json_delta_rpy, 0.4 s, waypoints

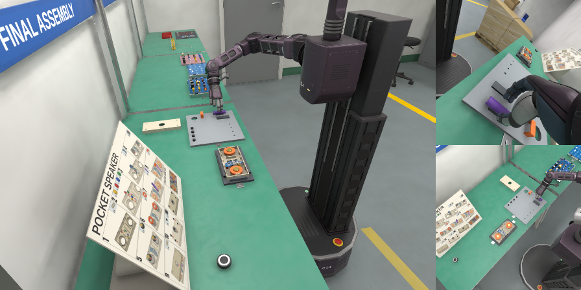R 434 -273 34, 0 0 -100, 0 100 0, 29, tips 12 19 105, 19 60 106, 5 60 105, -9 33 56, -18 33 50. Base. Camera 590 924 624, -10 -82 -56, -99 15 -5

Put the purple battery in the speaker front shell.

{"arm": {"position": {"x": 0.1, "y": -0.3, "z": -15.4}, "rotation": {"roll": 0.0, "pitch": -0.1, "yaw": 0.3}, "thumb": {"thumb_x": 0.0, "thumb_y": 0.7, "thumb_z": -0.2}, "index": {"index_x": 0.0, "index_y": 0.2, "index_z": 0.0}, "middle": {"middle_x": 0.0, "middle_y": 0.2, "middle_z": 0.1}, "ring": {"ring_x": -0.1, "ring_y": 0.0, "ring_z": 0.1}, "little": {"little_x": 0.4, "little_y": 0.2, "little_z": -0.4}}}
